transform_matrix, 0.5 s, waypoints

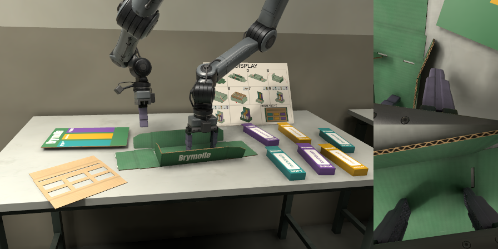R 201 28 15, 0 0 -100, -52 -85 0, 84. L 401 126 82, -23 14 -96, 81 -53 -27, 0. Base. Camera -410 855 481, 60 -72 -34, -76 -65 3
right matrix: 0.855 -0.519 0.001 0.201 -0.519 -0.855 0.000 0.028 0.001 0.000 -1.000 0.015; gripper: 0.084
left matrix: 0.548 0.805 -0.228 0.401 0.837 -0.528 0.144 0.126 -0.005 -0.269 -0.963 0.082; gripper: 0.000
base: 0.000 0.000 0.000

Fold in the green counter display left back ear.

right matrix: 0.856 -0.517 -0.001 0.199 -0.517 -0.856 0.001 0.026 -0.001 0.000 -1.000 0.008
left matrix: 0.544 0.807 -0.229 0.392 0.839 -0.525 0.143 0.157 -0.005 -0.270 -0.963 0.025
